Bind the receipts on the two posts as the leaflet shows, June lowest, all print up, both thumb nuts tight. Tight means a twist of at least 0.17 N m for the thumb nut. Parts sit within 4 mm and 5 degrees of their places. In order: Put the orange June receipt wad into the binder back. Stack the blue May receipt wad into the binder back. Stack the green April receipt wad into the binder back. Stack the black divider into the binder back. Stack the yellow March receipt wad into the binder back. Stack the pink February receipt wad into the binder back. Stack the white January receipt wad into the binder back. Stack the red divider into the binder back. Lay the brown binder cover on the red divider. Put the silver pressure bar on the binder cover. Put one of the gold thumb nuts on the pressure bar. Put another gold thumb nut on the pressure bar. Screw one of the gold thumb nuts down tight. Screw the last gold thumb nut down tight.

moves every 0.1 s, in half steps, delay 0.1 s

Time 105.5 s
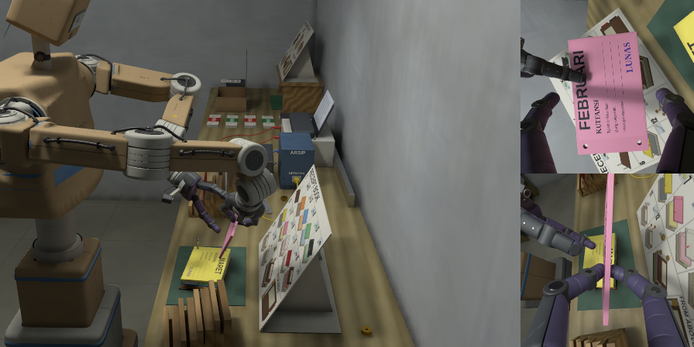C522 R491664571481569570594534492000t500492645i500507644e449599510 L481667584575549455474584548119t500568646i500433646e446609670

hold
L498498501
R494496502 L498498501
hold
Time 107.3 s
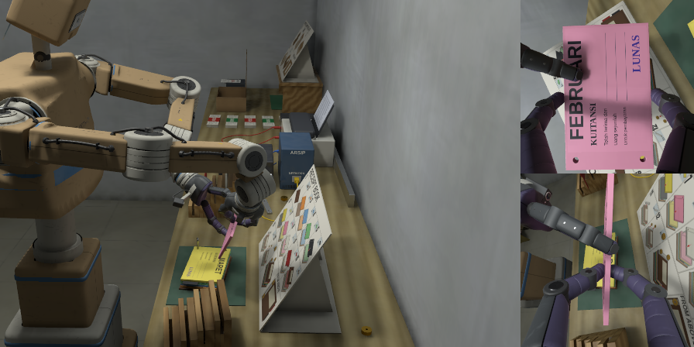C522 R490664571481569570594534492000t500492645i500507644e448599509 L487670583575550457468585543102t500559646i500441646e446612669

Rt500529480i500462474 Lt500489502i500519502
Rt500523486i500470482 Lt500487502i500519502
Rt500508496i500489495 Lt500485500i500520500
Rt500499500i500501500 Lt500484500
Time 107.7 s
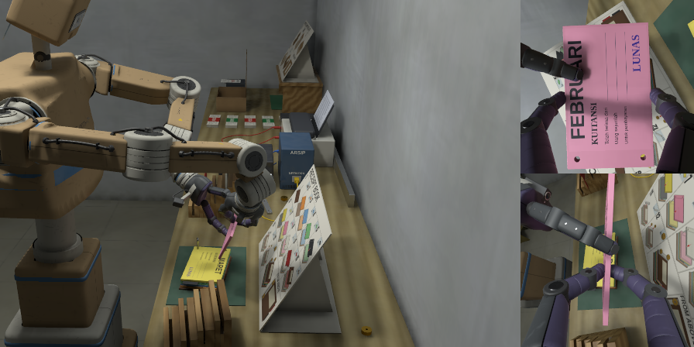C522 R490664571481569570594534492000t500492645i500507644e448599509 L487669583575550457468585543100t500559647i500443648e446612669

Rt500497500i500503500 L497498499i500520500
Rt500496500i500505500 Lt500485501
Rt500482500i500518501
Rt500470500i500532501
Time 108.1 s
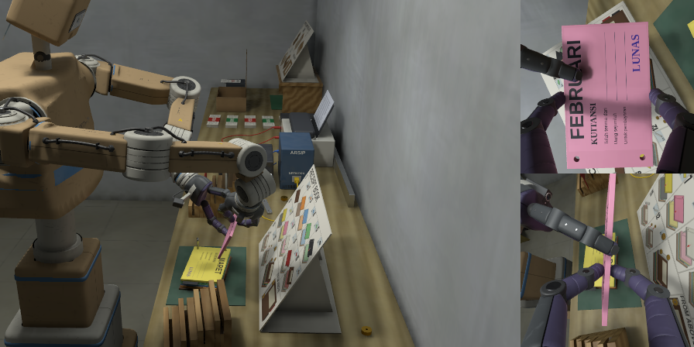C522 R490664571481569570594534492006t500488645i500510645e448599509 L487670582575550457468585543099t500558646i500442647e446612669

Rt500463500i500539501
Rt500462500i500541501
Rt500466501i500537501
Rt500479501i500526500
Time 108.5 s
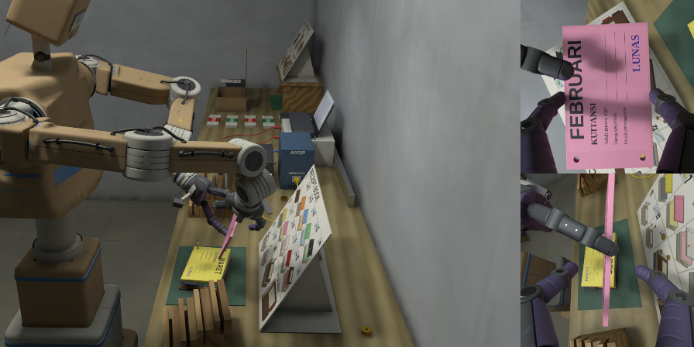C522 R490664571481569570594534492093t500444646i500554647e448599509 L487670582575550457468585543099t500559646i500443647e446612669

Rt500490500i500514499
Rt500493499
Rt500495499
Rt500498499
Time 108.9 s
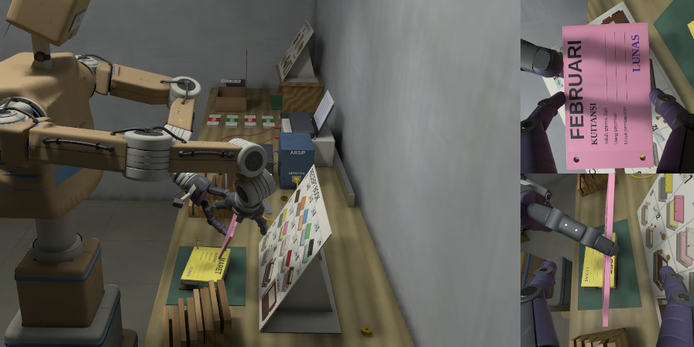C522 R490664571481569570594534492126t500428647i500574647e448599509 L487670582575550457468585543099t500559646i500443647e446612669

hold
Rt500501500
R494496499
R496492498
R499476488499500498500
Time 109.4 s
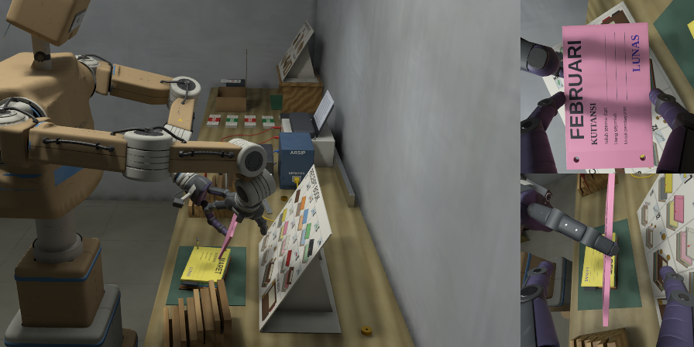C522 R490664571481569570594534492126t500425646i500574647e448599509 L487670582575550457468585543099t500559646i500443647e446612669

R504462481498498494500 L497498502
R498470487496494483500 L492502503498500508500
R490484500492492474500 L486510505497500517500
R484492508490490468500 L478518507495500528500e494516516
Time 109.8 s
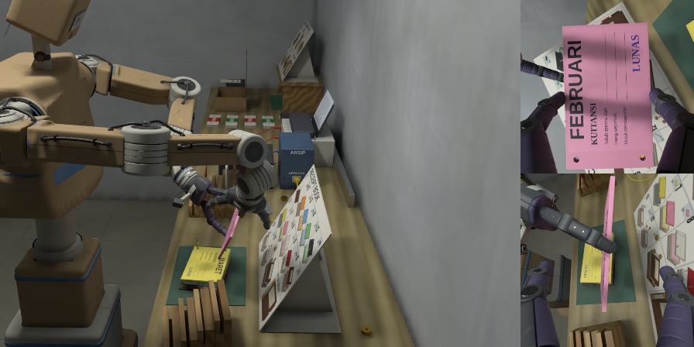C522 R492659568484571568596528493126t500425646i500574647e448596506 L487670583574551456467584542099t500559646i500443647e445613670

R485494513490488463500 L475522510492500534500
R486496512490488463500 L476522511493498539500
R487496513491490465500 L476522511494496538500
R486496512491490465500 L475522510495494539500
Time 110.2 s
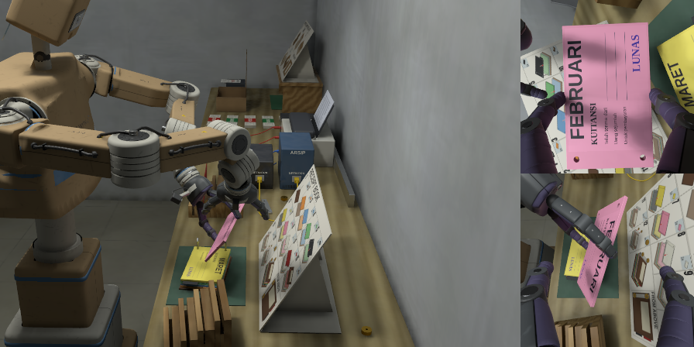C522 R490659569497579562600503500126t500426646i500574647e445596496 L482675584561565454448576538099t500559646i500443647e444616673

R486496512491488465500 L478520507495492539500e503496493
R486498512492488467500 L480518506497492538500
R486498512491488465500 L481518508499490537500
R486498512491490465500 L481518508499488537500
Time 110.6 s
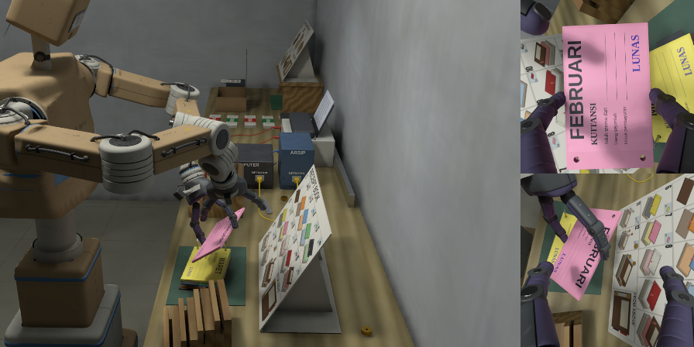C522 R488659572513581557597478509126t500426646i500574647e443597491 L477681586543578454427559533099t500559646i500443647e444616673

R486498512491490465500 L482516505497488536500
R487500513491488465500 L482516505497488536500
R487500513491488465500 L483516507499486537500
R487498513491490465500 L483514507499486537500
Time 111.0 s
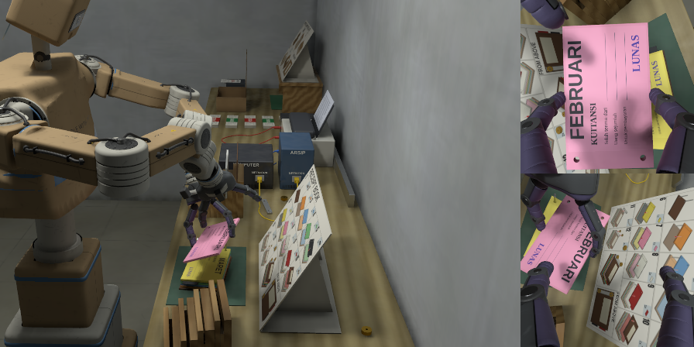C522 R486659574531579553586453520126t500426646i500574647e442598488 L473686587522587456409535524099t500559646i500443647e444617669

R486498512491490465500e500500500 L485514506500486536500
R486498512491488465500e500502500 L485514506500486536500
R486498512491488465500 L485518506499486534500
R486500512491490465500 L489528505500490524500
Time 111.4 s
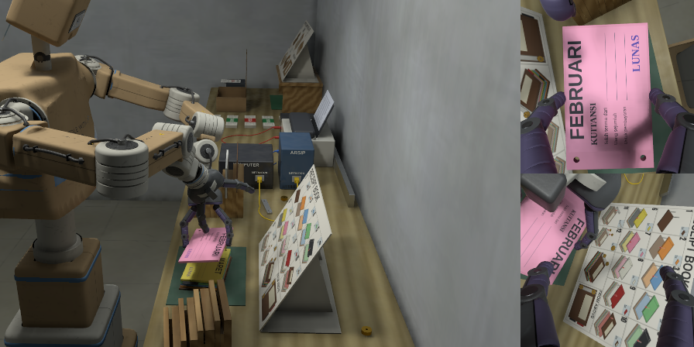C522 R484659576545574550572436529126t500426646i500574647e441598488 L470689588505590458402512515099t500559646i500443647e444618666

R487500513490490463500 L493538504502494513500
R487498513490488463500 L495526503501496504500
R487500513491488465500 L497508502
R486500512491490465500
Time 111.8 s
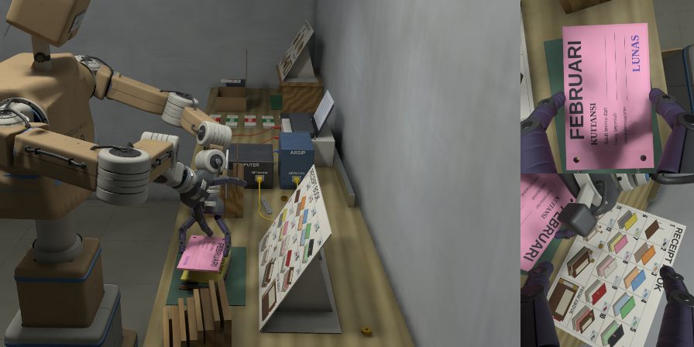C522 R483659579559564550551423539126t500426646i500574647e442602489 L468696589496591458400500509099t500559646i500443647e443621663

R486500512492490467500
R490498510494492473500
R492498506497494481500
R495498503498498489500
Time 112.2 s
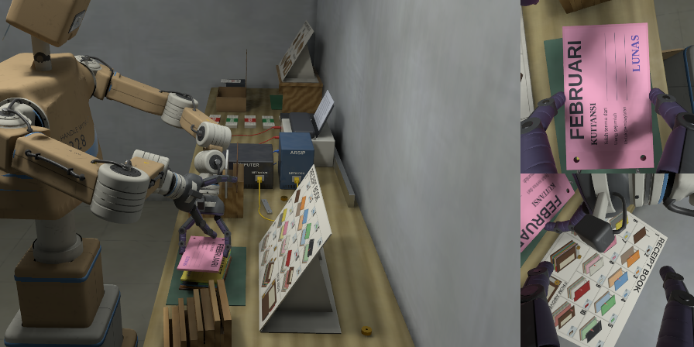C522 R481659581568553550529417547126t500426646i500574647e440610487 L468696589496591458400500509099t500559646i500443647e443621663

hold
hold
hold
hold
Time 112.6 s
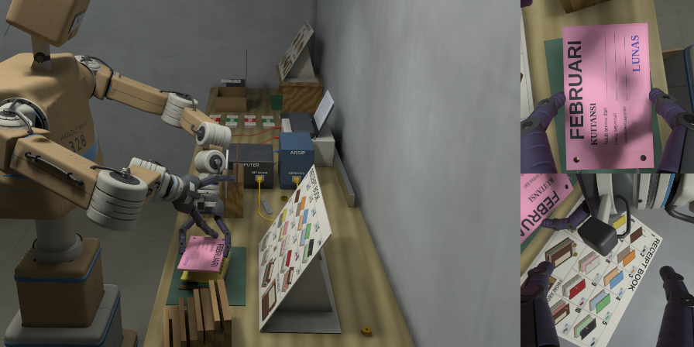C522 R481659581570550550525416549126t500426646i500574647e439613487 L468696589496591458400500509099t500559646i500443647e443621663

hold
R498496501
R499496503
hold
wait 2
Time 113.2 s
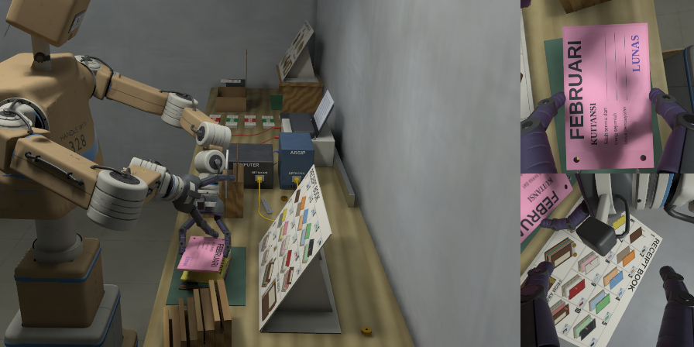C522 R481659581570550550525416549126t500426646i500574647e439613487 L468696589496591458400500509099t500559646i500443647e443621663

L501498523500502500500e502490513
L505498543
R498498501 L504500538
L500502524499502503500
L498502511
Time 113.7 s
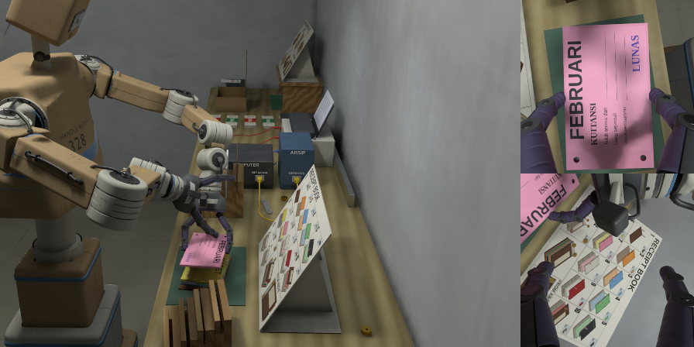C522 R481659581570550550525416549126t500426646i500574647e439612487 L469696594496591458400500510099t500559646i500443647e443620668

L499504506500500500500
L498506501
L497508499
L496510501
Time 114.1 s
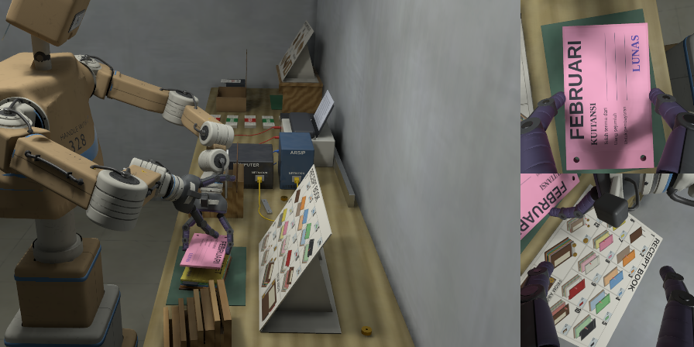C522 R481659581570550550525416549126t500426646i500574647e439612487 L470698596495590457401499510099t500559646i500443647e443621668

L497510502
L498506501
hold
hold
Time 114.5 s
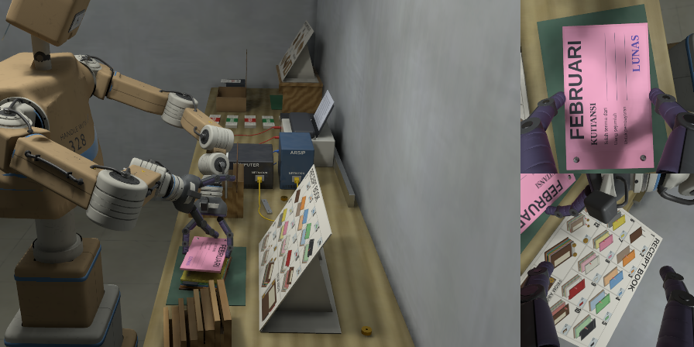C522 R481659581570550550525416549126t500426646i500574647e439612487 L470700596495590458401499510099t500559646i500443647e443622668

hold
L498508501
L498520501
L496526501
L497524502
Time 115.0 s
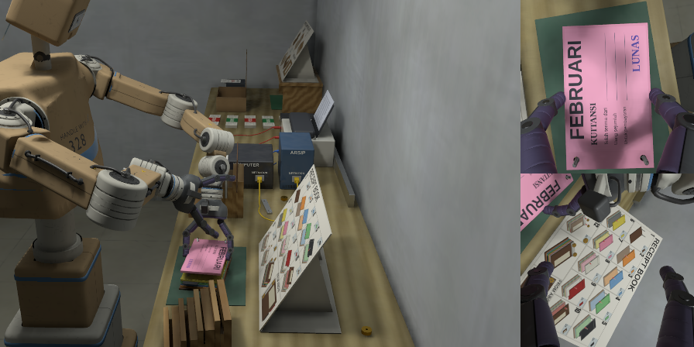C522 R481659581570550550525416549126t500426646i500574647e439612487 L470703596495590458401499511099t500559646i500443647e442623667

L497512502
L497502502
hold
hold
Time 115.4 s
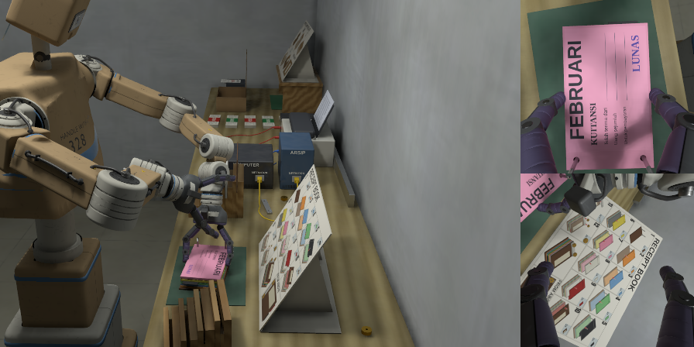C522 R481659581570550550525416549126t500426646i500574647e439612487 L470706596495590458401499510099t500558646i500443647e442625666

Lt500493501i500510501
L498498501t500501500i500500501
Lt500502500i500498500
Lt500504500i500496500
Lt500511500i500490500
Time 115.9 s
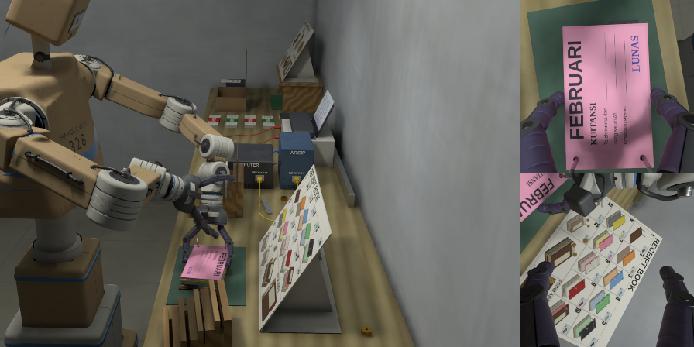C522 R481659581570550550525416549126t500426646i500574647e439612487 L470707596495590458401499510104t500560646i500440647e442625666

Lt500514499i500485499
Li500489499
Lt500505500
Li500499500
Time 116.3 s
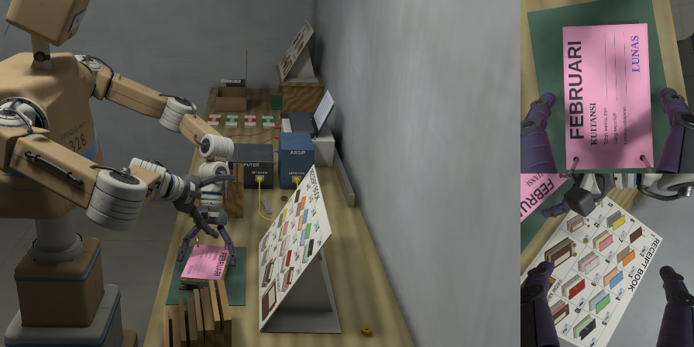C522 R481659581570550550525416549126t500426646i500574647e439612487 L470707596495590458401499510126t500574645i500427646e442625666

hold
hold
hold
L497490502
L496474505
